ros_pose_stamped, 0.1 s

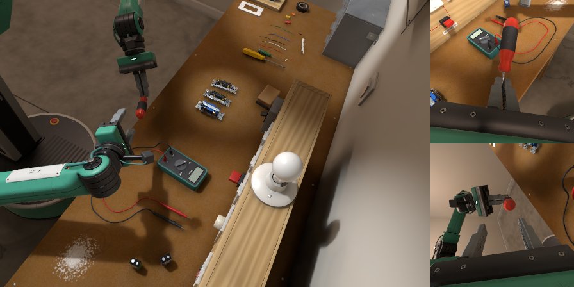R 656 -22 196, -33 88 -34, 44 -18 -88, 56. L 608 137 129, 57 -55 -61, -81 -51 -30, 4. Camera 994 -384 895, -12 52 -85, 89 43 14
right_pose: {position: {x: 0.6564, y: -0.0218, z: 0.1962}, orientation: {x: -0.768, y: -0.286, z: 0.002, w: 0.572}}
right_gripper: {position: 0.0563}
left_pose: {position: {x: 0.6077, y: 0.1374, z: 0.1287}, orientation: {x: 0.755, y: -0.487, z: 0.432, w: 0.082}}
left_gripper: {position: 0.0039}

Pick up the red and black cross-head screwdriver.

right_pose: {position: {x: 0.6469, y: 0.0042, z: 0.1863}, orientation: {x: -0.769, y: -0.286, z: 0.002, w: 0.572}}
left_pose: {position: {x: 0.6001, y: 0.1379, z: 0.1326}, orientation: {x: 0.724, y: -0.525, z: 0.437, w: 0.094}}
left_gripper: {position: 0.0000}
